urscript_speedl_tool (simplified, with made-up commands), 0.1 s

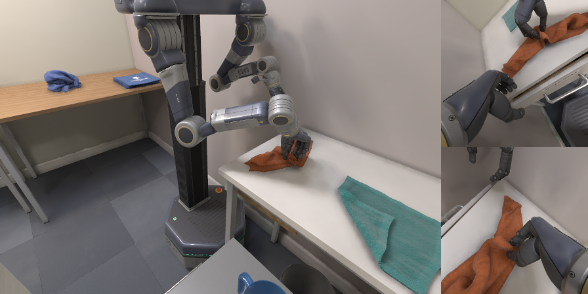R 253 427 626, 2 100 2, 79 -3 62, 5, tips 14 25 124, 22 45 124, 5 46 126, -13 47 122, -27 49 109. L 251 396 852, -6 100 6, -67 -9 74, 50, tips 15 -14 124, 21 -79 125, 4 -79 125, -13 -80 122, -28 -82 110. Base. Camera 1313, 1 54 84, 100 -1 0

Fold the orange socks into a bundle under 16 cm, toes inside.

right: speedl(in_tool([0.006, 0.024, -0.173, 0.03, -0.08, -0.02]), a=5)
right: rq_move(255)
right: set_thumb([0.000, 0.000, 0.000])
right: set_index([0.000, 0.000, 0.000])
right: set_middle([0.000, 0.000, 0.000])
right: set_ring([0.000, 0.000, 0.000])
right: set_little([0.000, 0.000, 0.000])
left: speedl(in_tool([0.000, 0.000, 0.000, 0.00, 0.00, 0.00]), a=5)
left: rq_move(122)
left: set_thumb([0.000, 0.000, 0.000])
left: set_index([0.000, 0.000, 0.000])
left: set_middle([0.000, 0.000, 0.000])
left: set_ring([0.000, 0.000, 0.000])
left: set_little([0.000, 0.000, 0.000])
set_base([0.000, 0.000, 0.00])
